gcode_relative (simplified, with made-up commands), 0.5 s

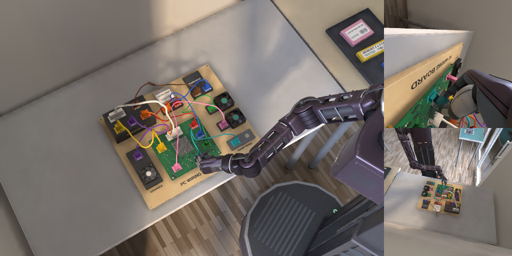R 494 145 51, 80 -35 -49, 35 93 -10, 6, tips 16 25 105, 13 51 106, 6 37 54, -9 36 48, -18 35 44. Base. Camera 248 655 1583, 20 -35 -92, -83 -56 3

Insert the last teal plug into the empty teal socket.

G91 G1 X-1.5 Y0.3 Z-2.0 A0.0 B0.0 C0.0 S0.0
M100 (middle) 0.1 -0.1 1.4
